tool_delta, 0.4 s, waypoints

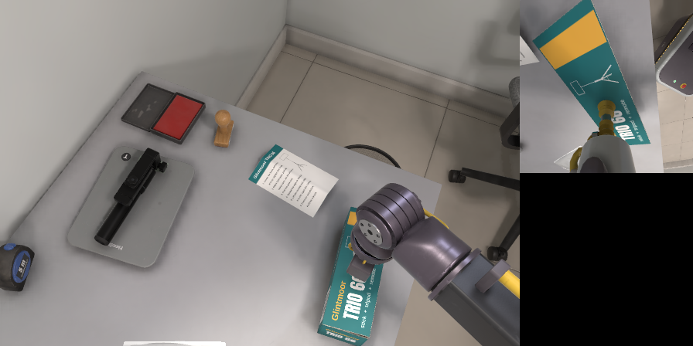R 176 736 260, 0 100 0, 87 0 -49, 40. Camera 1557, 2 86 51, 100 -2 0

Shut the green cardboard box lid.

R501501514
